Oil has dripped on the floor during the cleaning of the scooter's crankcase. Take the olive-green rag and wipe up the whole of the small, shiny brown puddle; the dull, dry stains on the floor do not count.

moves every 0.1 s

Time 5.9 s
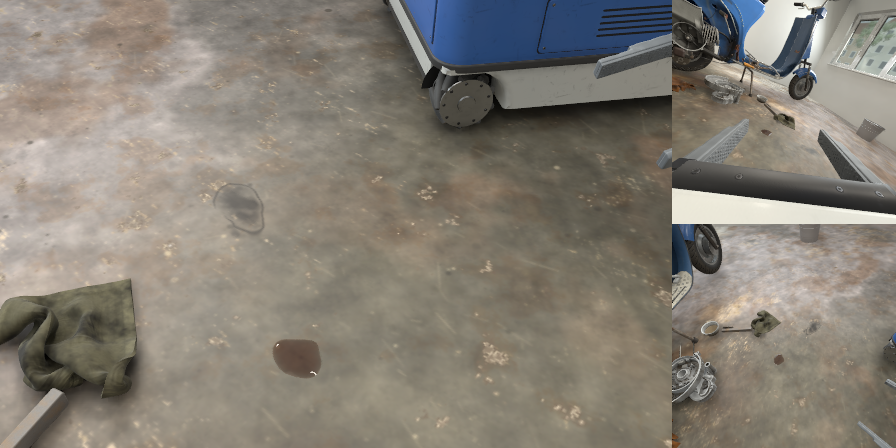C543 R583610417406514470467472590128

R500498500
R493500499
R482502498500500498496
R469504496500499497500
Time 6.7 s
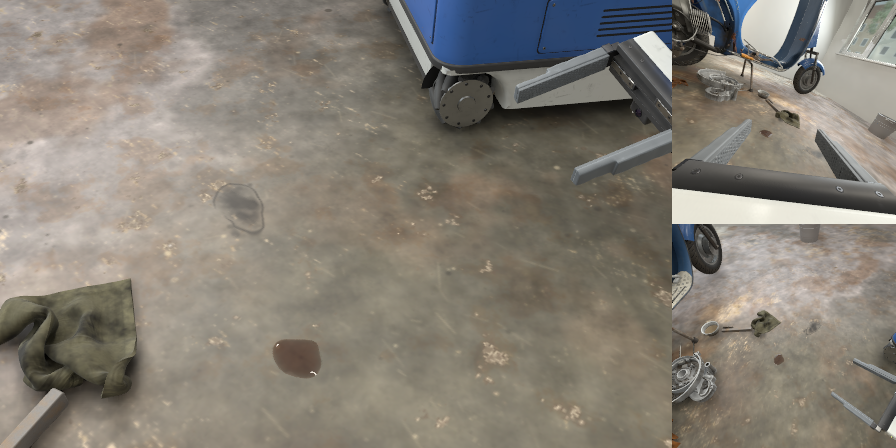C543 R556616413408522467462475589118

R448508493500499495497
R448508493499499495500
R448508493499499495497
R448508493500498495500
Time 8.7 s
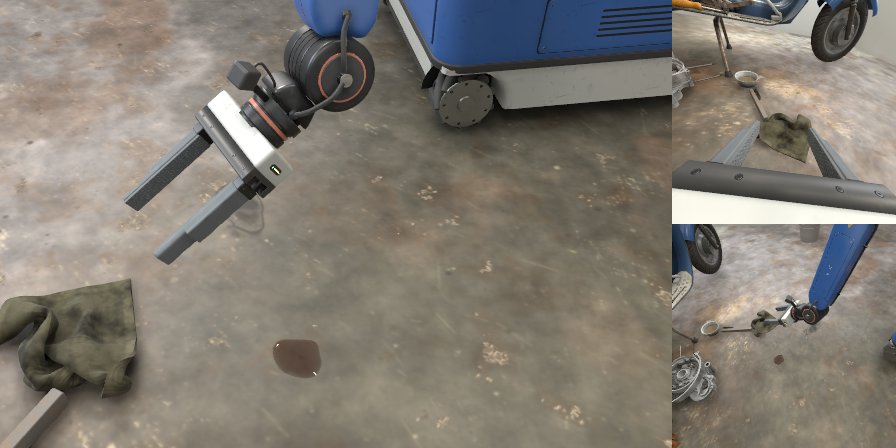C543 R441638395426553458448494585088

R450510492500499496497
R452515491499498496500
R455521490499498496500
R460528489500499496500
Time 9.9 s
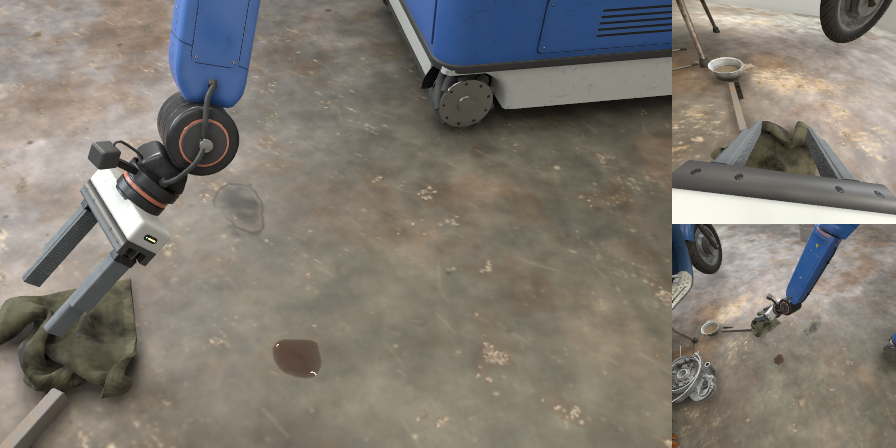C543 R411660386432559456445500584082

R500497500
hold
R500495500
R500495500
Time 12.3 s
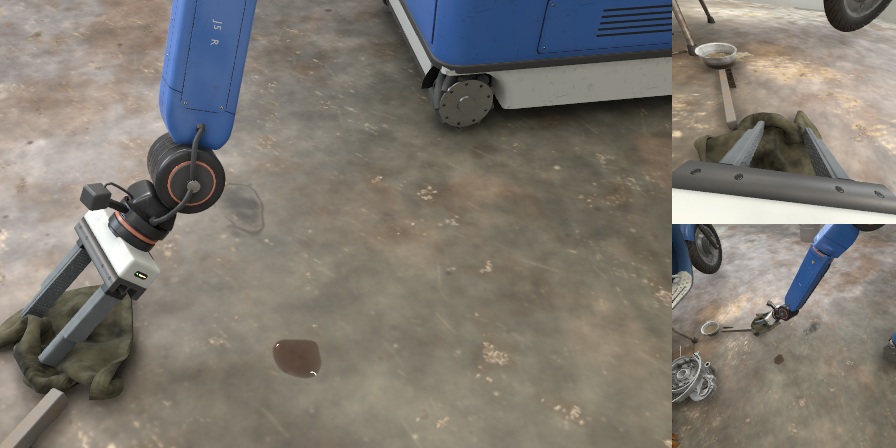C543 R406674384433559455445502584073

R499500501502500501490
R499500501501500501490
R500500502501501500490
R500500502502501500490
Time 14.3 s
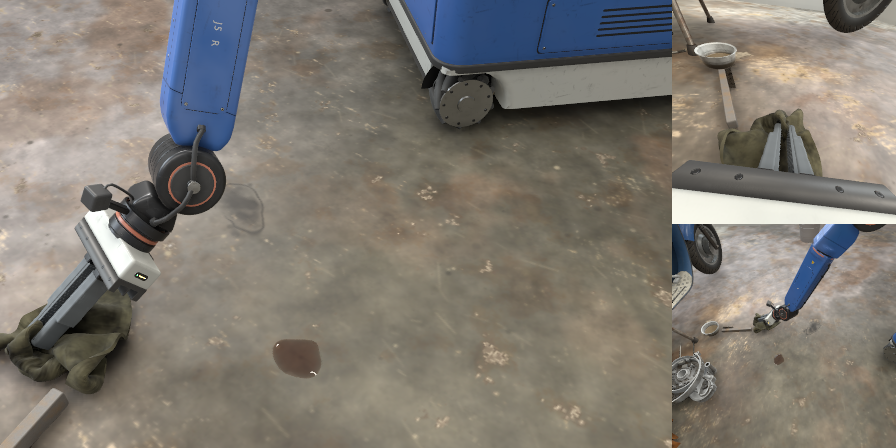C543 R406674384433559456446501584011

hold
hold
hold
hold
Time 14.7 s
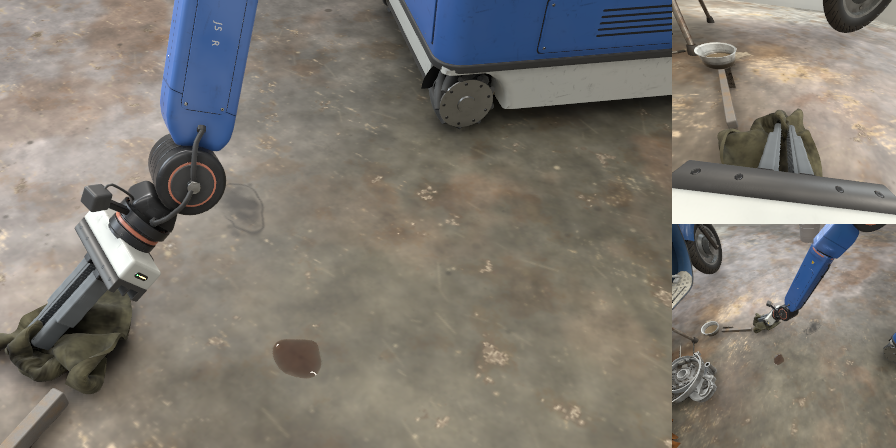C543 R406674384433559456446501584011

hold
hold
R501489501
R504476501
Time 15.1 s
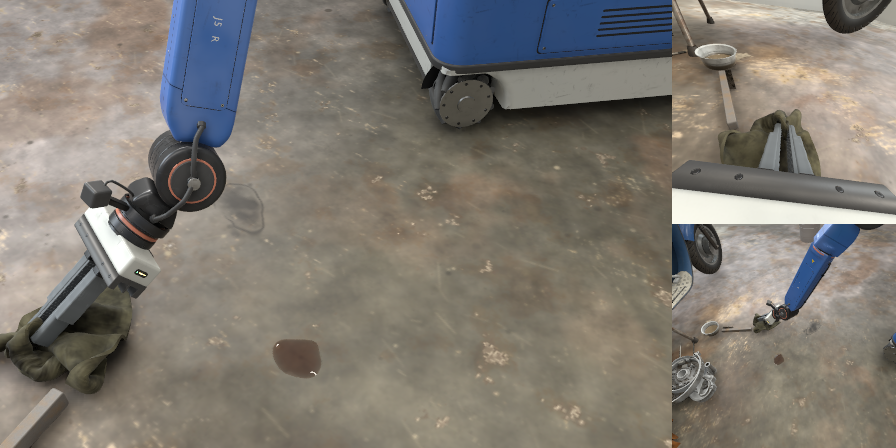C543 R406672385433559456446501584011

R507461499501499500500
R511451498
R519450498501498499500
R529456497501497499500
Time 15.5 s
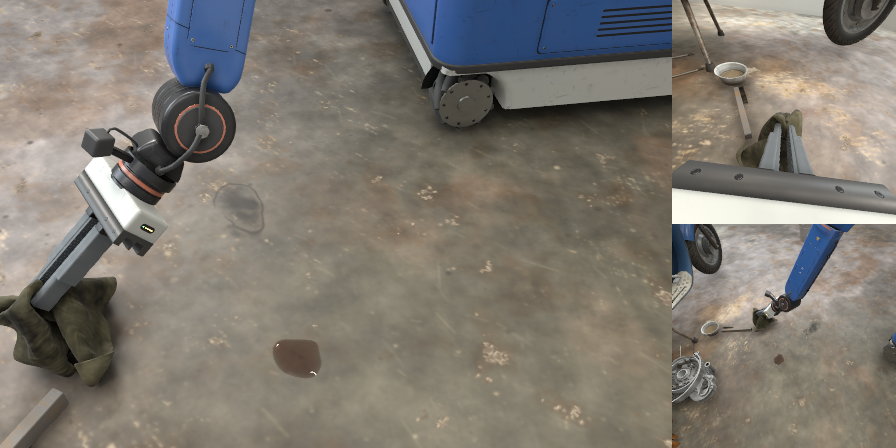C543 R413653384434560455443501582011

R540468496500497500500
R549481494500497500500
R553490494501497500500
R554495494501496499500
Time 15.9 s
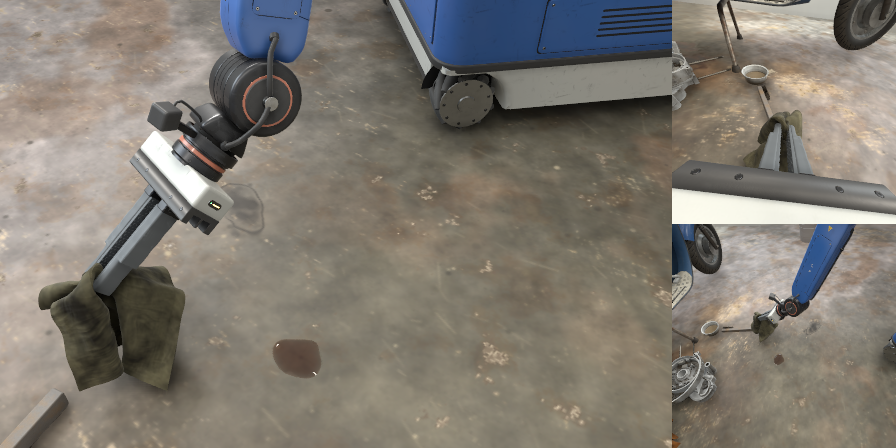C543 R435646382437560452440500580011

R555497494501496499500
R555498494500496499500
R554497493500496500500
R554499493501496499500
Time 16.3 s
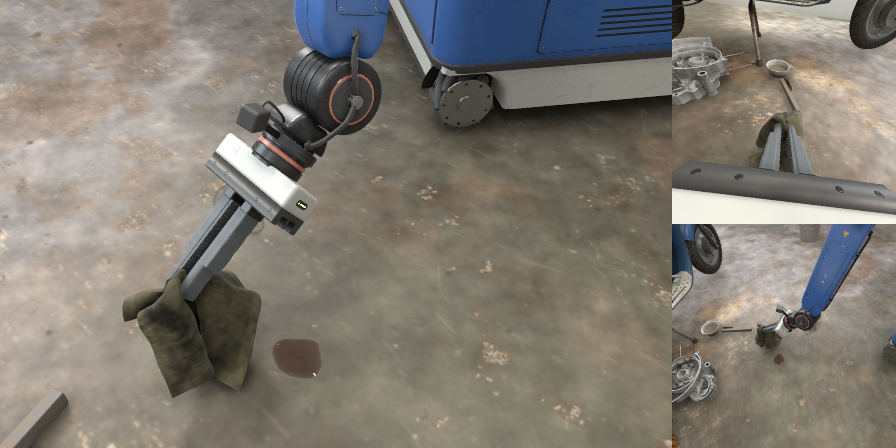C543 R459646379440561449435500576011

R553502494501496499500
R550507495500497500500
R542518496500497500500
R533527496500497499500
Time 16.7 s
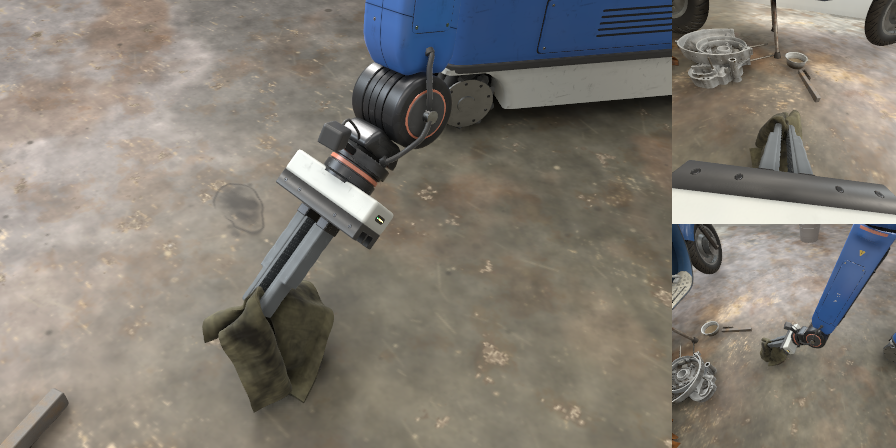C543 R478653378443562447432500573010

R521533497
R513535499500498500500
R507530500
R504521499
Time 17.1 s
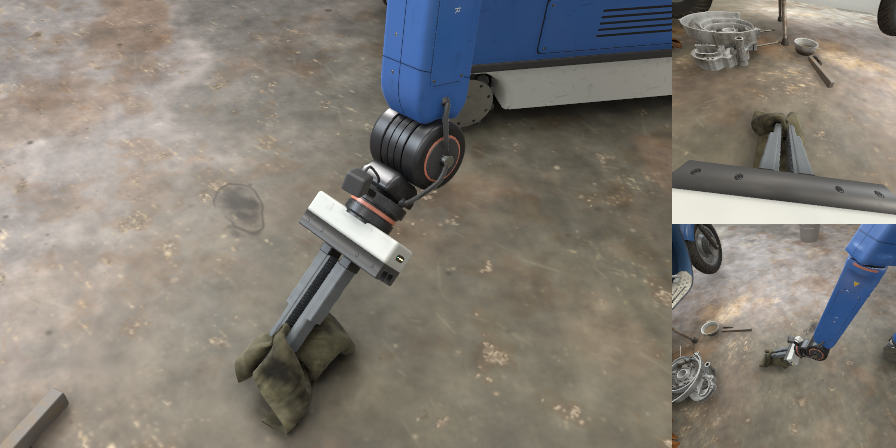C543 R484667377444562446431501572010

R501510500
hold
hold
hold
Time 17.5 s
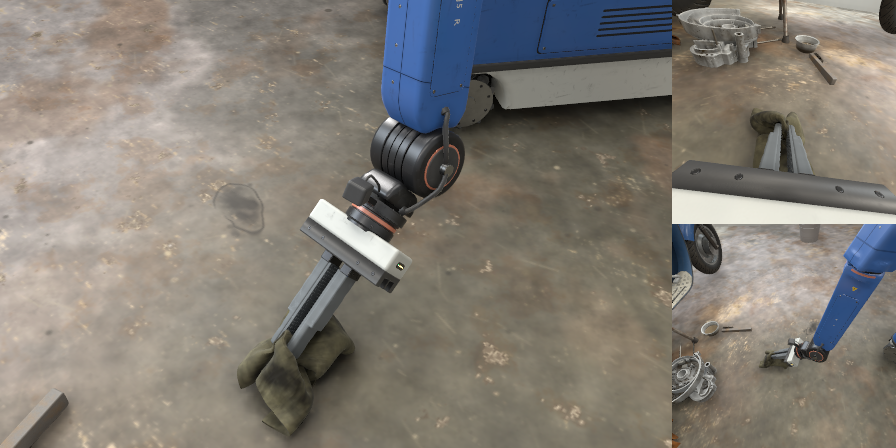C543 R484669377444562446431501572010

R500498500
hold
hold
R500498500
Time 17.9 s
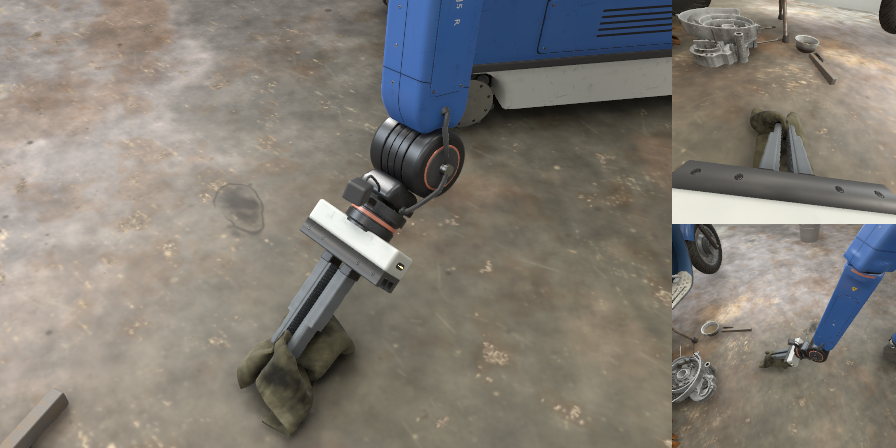C543 R484669377444562446431501572010

hold
hold
R500498500
hold
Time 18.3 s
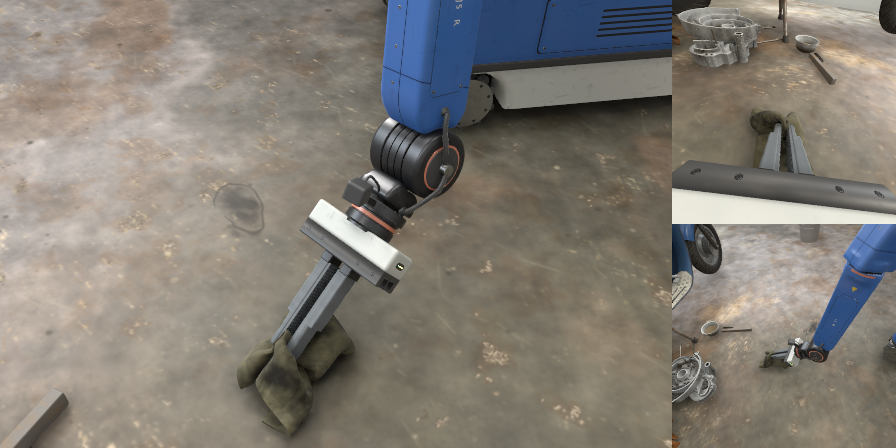C543 R484669377444562446431501572010

hold
R500499500
R499502500
R499505501
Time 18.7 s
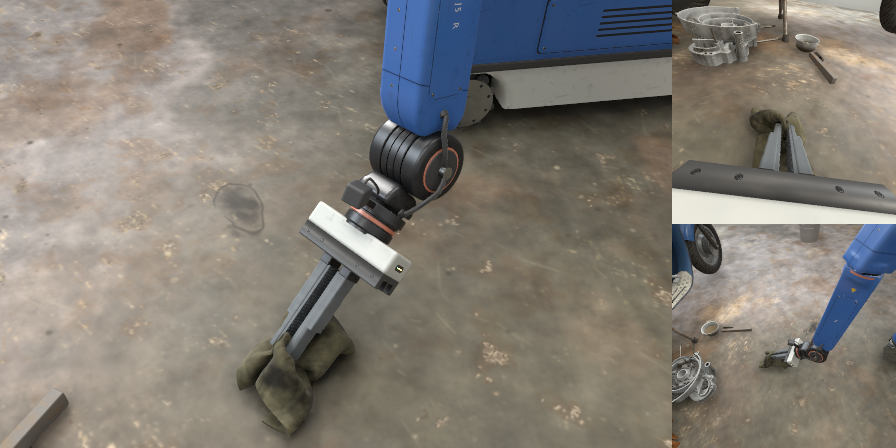C543 R484670377444562446431501572010

R498504501
R497503501
R495501506
R492499511501500501500
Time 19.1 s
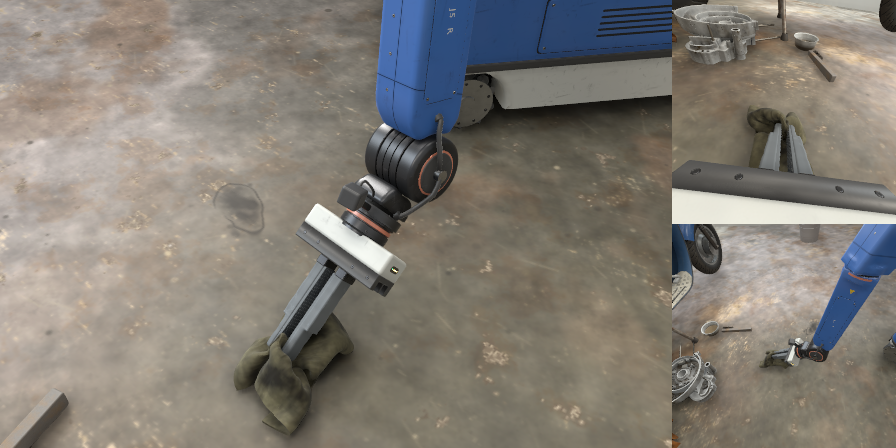C543 R482672379444562445431501572010

R491499512
R493500510
R498499505
R503499501
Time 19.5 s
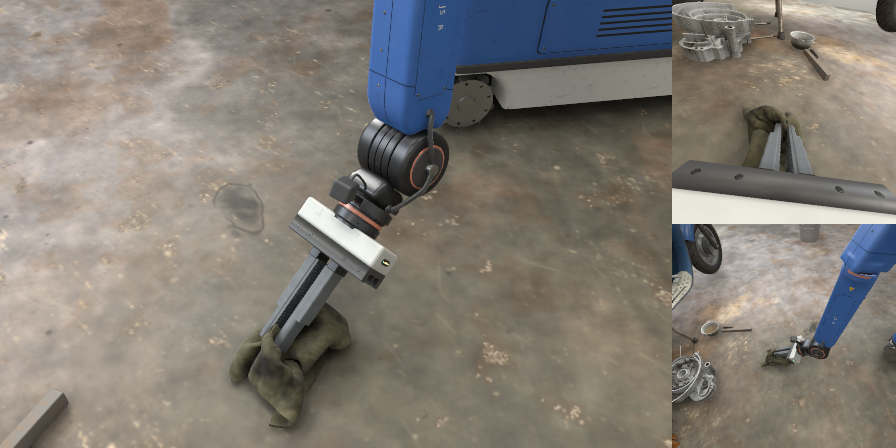C543 R480672382443562446431500572010

R508499496
R513500492500499500500
R517500490
R518499488
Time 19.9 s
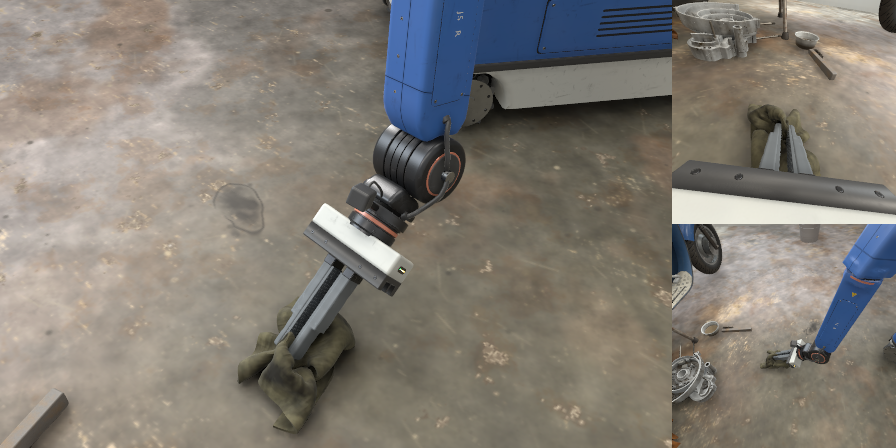C543 R485673378443562446431500572010

R517499488
R515500491
R510500495
R505500499
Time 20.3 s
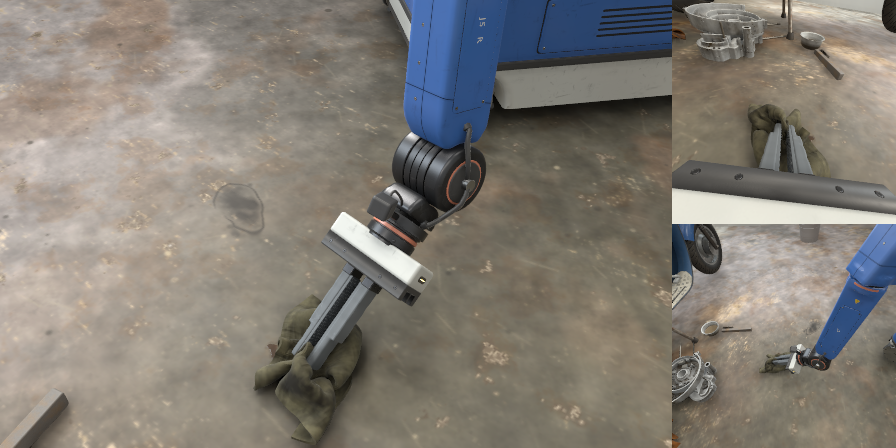C543 R490673375443562446431500572010

R499500505
R493500511
R486499516
R482500519
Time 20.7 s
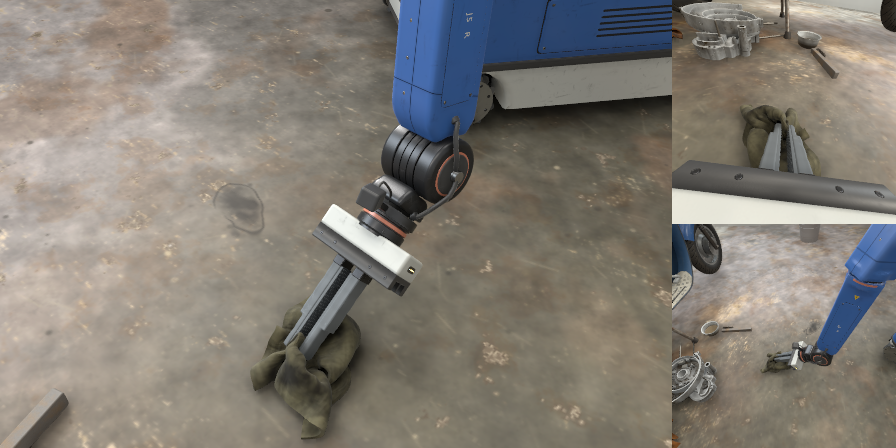C543 R486673380444562445430500572010

R481500520
R484500518
R488500514
R494500509
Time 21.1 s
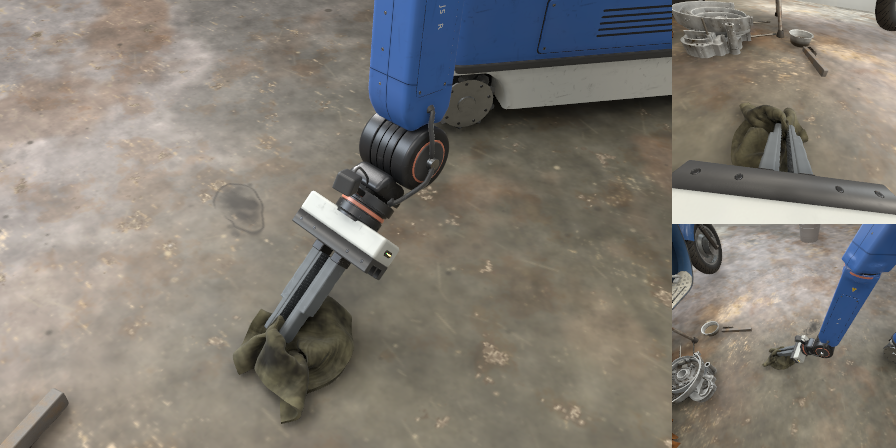C543 R481673386444562445430500572010

R502500502
R510500495
R518501489
R523501485
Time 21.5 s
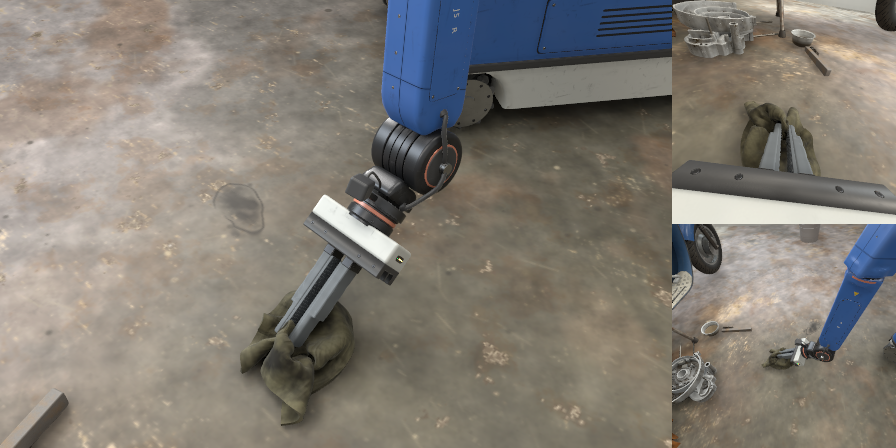C543 R485674384443562446431500572010

R523500483
R523500483
R519501487
R514500492
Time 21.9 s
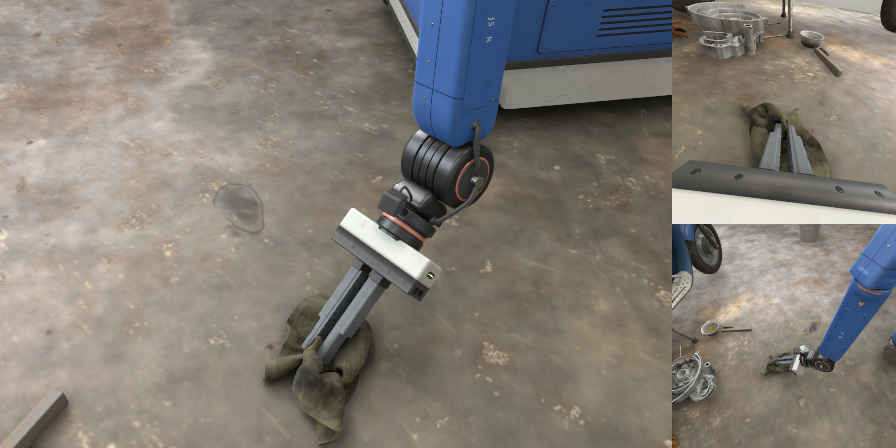C543 R494674378443562446431500572010

R506500499
R498501505
R491501512
R484500518
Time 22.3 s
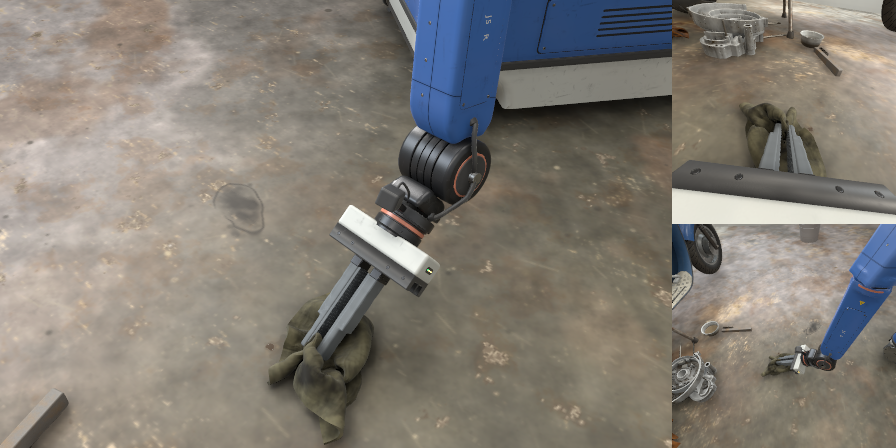C543 R492673380444562445430501572010

R480500522
R480501522
R482501519
R486500516
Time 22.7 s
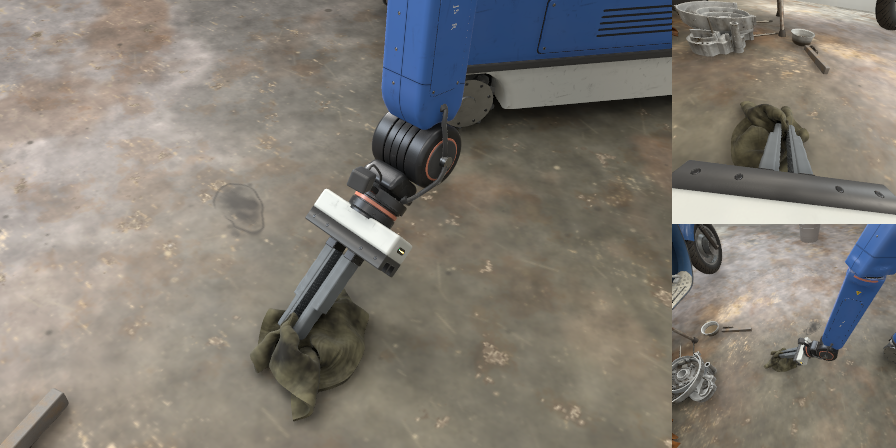C543 R484674388444562445430501572011

R492500510
R500501504
R509501496
R516501491
